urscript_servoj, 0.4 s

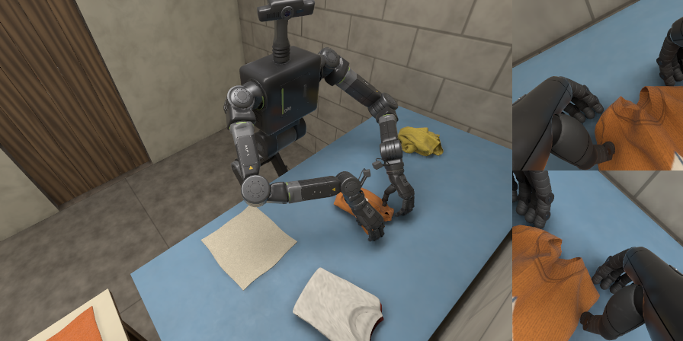R joints 55 27 -73 91 34 -66 59, 522 -59 823, -7 8 -99, 99 14 -6, 41, tips 15 19 124, 21 75 126, 4 75 125, -13 76 122, -28 78 110. L joints 48 32 -64 94 33 -58 62, 529 75 830, -1 -29 -96, -100 5 0, 42, tips 15 -18 124, 21 -75 126, 4 -76 125, -12 -76 121, -27 -78 109. Torso joints 324. Base. Camera 790 -679 1712, -61 39 -69, 61 79 -9
servoj([0.9686, 0.4745, -1.2717, 1.5919, 0.5851, -1.1503, 1.0247]) # right
rq_move(145) # right
set_thumb([0.015, 0.019, 0.124]) # right
set_index([0.021, 0.075, 0.126]) # right
set_middle([0.004, 0.075, 0.125]) # right
set_ring([-0.013, 0.076, 0.122]) # right
set_little([-0.028, 0.078, 0.110]) # right
servoj([0.8401, 0.5602, -1.1198, 1.6424, 0.5688, -1.0063, 1.0850]) # left
rq_move(143) # left
set_thumb([0.015, -0.018, 0.124]) # left
set_index([0.021, -0.075, 0.126]) # left
set_middle([0.004, -0.076, 0.125]) # left
set_ring([-0.012, -0.076, 0.121]) # left
set_little([-0.027, -0.078, 0.109]) # left
set_torso([0.324])
set_base([0.000, 0.000, 0.0000])

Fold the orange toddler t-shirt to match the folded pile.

servoj([0.9635, 0.4689, -1.2736, 1.5793, 0.5789, -1.1432, 1.0240]) # right
rq_move(146) # right
set_thumb([0.015, 0.018, 0.124]) # right
servoj([0.8266, 0.5649, -1.1146, 1.6313, 0.5774, -0.9729, 1.0785]) # left
rq_move(144) # left
